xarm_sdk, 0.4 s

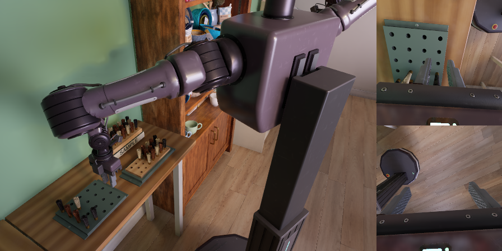R 192 -589 491, 0 0 -100, 0 -100 0, 110. L 352 421 127, 0 0 -100, -92 -39 0, 29. Base. Camera -357 597 839, 65 -51 -56, -61 -79 1
right.set_servo_cartesian([191.9, -588.8, 490.8, -179.9, 0.1, 0.0])
right.set_gripper_position(850)
left.set_servo_cartesian([351.8, 421.2, 127.5, -179.8, 0.0, -67.3])
left.set_gripper_position(224)
base.move(0.0, 0.0, 0.0)

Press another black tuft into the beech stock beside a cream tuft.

right.set_servo_cartesian([192.0, -588.6, 490.8, -179.9, 0.2, 0.0])
left.set_servo_cartesian([322.0, 494.1, 110.5, -179.8, 0.1, -67.3])
base.move(0.1, 0.0, 0.0)
